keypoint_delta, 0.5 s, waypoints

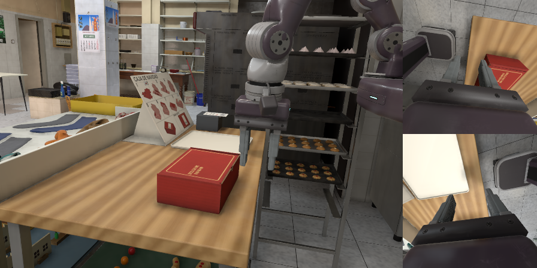R 210 171 1082, -7 100 6, 95 8 -32, 70. L 119 191 562, 2 100 8, -96 -1 29, 43. Base. Camera 347, 1 25 97, 100 -4 0

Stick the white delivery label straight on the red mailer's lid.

R489565713396389552353493564 L499500501501500500501500500 B500500500
